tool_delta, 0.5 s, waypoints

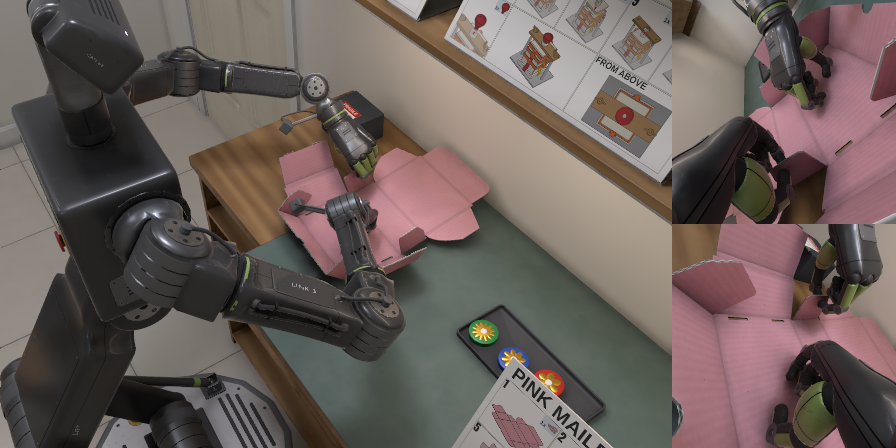R 20 1097 1016, -1 100 1, 24 -1 97, 18, tips 16 23 104, 17 69 106, 6 43 73, -10 40 64, -22 39 58. L 49 1044 1164, 31 95 3, -50 14 85, 0, tips 16 -37 106, 19 -51 108, 6 -44 69, -9 -40 61, -21 -39 55. Base. Camera 1893, -1 72 70, 100 1 0

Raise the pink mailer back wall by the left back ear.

R499497512501500500503t500499502i499502502m500500500r500500501l500500500 L549496492500501500501t503486492i503513491m500500495r500499496l500499498 B500500500
